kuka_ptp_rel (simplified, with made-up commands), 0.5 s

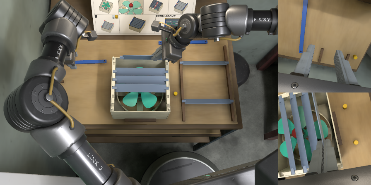R joints 114 4 -110 87 -42 21 -70, 555 89 184, 8 47 -88, 97 -25 -5, 1. L joints 127 28 -139 76 -68 38 -152, 605 367 197, 0 0 -100, -97 24 0, 37. Torso joints 725. Base. Camera 168 260 1045, 30 -9 -95, -25 -97 1

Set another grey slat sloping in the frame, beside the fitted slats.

R: PTP_REL {A1 -2.74, A2 -4.03, A3 -0.83, A4 -4.67, A5 0.83, A6 -0.79, A7 -0.78}
R: GRIP(0.0)
L: PTP_REL {A1 0.09, A2 -0.08, A3 0.11, A4 0.19, A5 -0.08, A6 -0.07, A7 0.22}
L: GRIP(36.6)
